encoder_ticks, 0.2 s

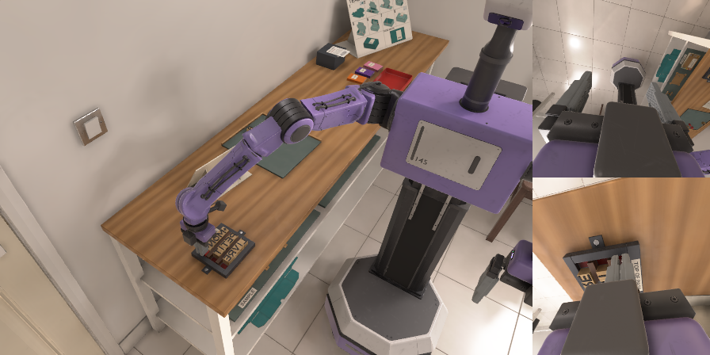R joints 107 21 -18 57 31 -59 -19, 563 -511 44, 0 0 -100, -2 -100 0, 5. L joints 146 8 26 56 19 -117 55, 573 191 469, 0 0 -100, 0 -100 0, 94. Torso joints 780. Base. Camera 1018 36 1033, -58 -40 -71, -57 82 0
3262,2287,1839,2694,2404,1380,1837,5,3711,2140,2343,2683,2261,717,2679,94,780,0,0,2048

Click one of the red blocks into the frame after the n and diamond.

3241,2290,1846,2678,2405,1384,1835,7,3710,2139,2343,2681,2262,716,2680,94,780,0,0,2048
